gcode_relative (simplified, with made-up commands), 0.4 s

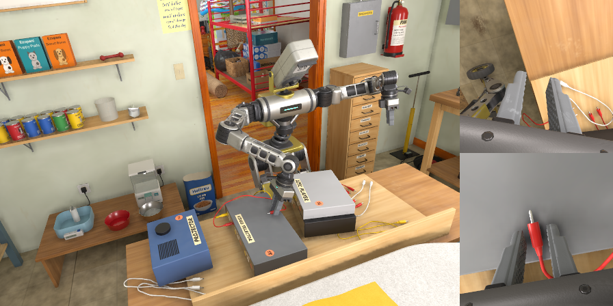R 505 -283 98, -1 -34 -94, -100 2 0, 25. L 339 402 272, 16 5 -99, 88 -46 12, 24. Base. Camera 1418 -682 897, -86 23 -47, 30 95 -10

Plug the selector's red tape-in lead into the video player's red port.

T1 G91 G1 X0.1 Y0.8 Z2.1 A0.0 B0.0 C0.0 S0.0
